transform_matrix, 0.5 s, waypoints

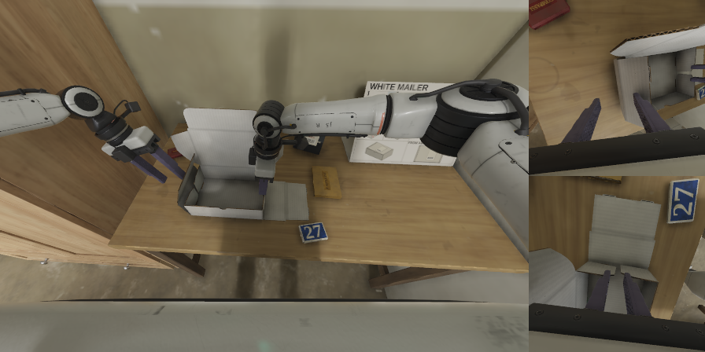R 466 5 78, 2 6 -100, -100 7 -2, 28. L 477 292 117, -2 -35 -94, -6 -94 35, 68. Base. Head 0 53. Camera 142 0 558, 61 0 -79, 0 -100 0
right matrix: -0.069 -0.997 0.020 0.466 -0.996 0.070 0.062 0.005 -0.063 -0.016 -0.998 0.078; gripper: 0.028
left matrix: 0.998 -0.060 -0.020 0.477 -0.063 -0.936 -0.347 0.292 0.002 0.348 -0.938 0.117; gripper: 0.068
base: 0.000 0.000 0.000
head: 0.002 0.919

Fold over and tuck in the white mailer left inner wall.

right matrix: -0.074 -0.997 0.005 0.465 -0.996 0.074 0.054 0.002 -0.055 -0.001 -0.999 0.062; gripper: 0.031
left matrix: 0.998 -0.057 -0.024 0.475 -0.062 -0.935 -0.348 0.243 -0.003 0.349 -0.937 0.090; gripper: 0.061
